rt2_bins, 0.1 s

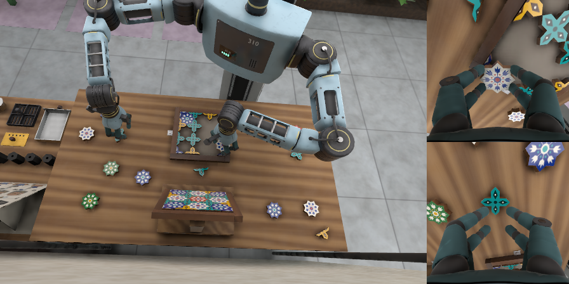R 480 -297 60, -1 1 -100, -98 -21 1, 27, tips 19 -22 131, 19 21 131, -19 21 131, -19 -21 131. L 348 74 59, 0 1 -100, -50 -86 -1, 39, tips 19 27 131, 19 -28 131, -19 -28 131, -19 27 131. Base. Camera 733 147 897, -41 -12 -91, -44 89 8

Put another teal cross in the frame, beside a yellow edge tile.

0 129 126 127 128 128 127 194 128 128 128 128 128 128 128 128 128 128 128 128 129 106 128 128 128 134 201 128 128 128 128 128 128 128 128 128 128 128 128 128 128 128
